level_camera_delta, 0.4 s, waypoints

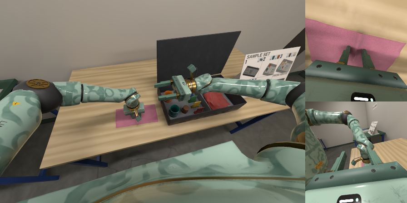R 27 333 285, -98 1 -22, -22 0 98, 62. L -103 590 295, 0 100 0, -98 0 -17, 35. Base. Head -14 55. Camera 604, 0 82 57, 100 0 0

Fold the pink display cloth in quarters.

R500500500 L500502500500501500484 B500500500
